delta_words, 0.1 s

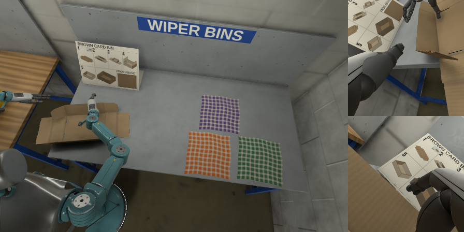R -486 1114 624, -11 86 49, -18 -50 84, 96, tips 11 -23 115, 21 107 124, 4 111 123. L -826 1049 569, 5 100 -7, -80 0 -60, 27, tips 55 -104 74, 26 -141 101, 4 -150 107. Base. Camera 1978, 4 90 44, 100 -5 0

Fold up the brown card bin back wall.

R right 2 down 7 away 2 tipaway 1t508503501i500505498m500500501 L down 1 away 1 tipaway 0 close 1t500500500i500501500m500497495 B500500500
